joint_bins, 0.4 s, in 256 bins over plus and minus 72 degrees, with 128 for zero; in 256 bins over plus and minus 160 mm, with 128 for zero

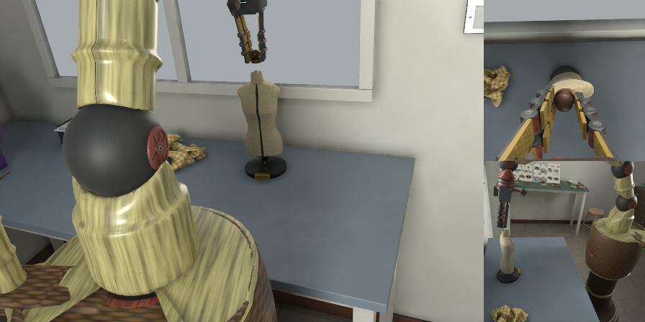R joints 5 29 18 67 -1 58 8, 768 -72 364, 14 -3 -99, -22 -97 0, 28. Torso joints 304. Base. Camera -430 -268 692, 86 20 -48, 16 -98 -11

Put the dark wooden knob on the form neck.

128 126 129 131 128 126 128 15 128 128 128 128
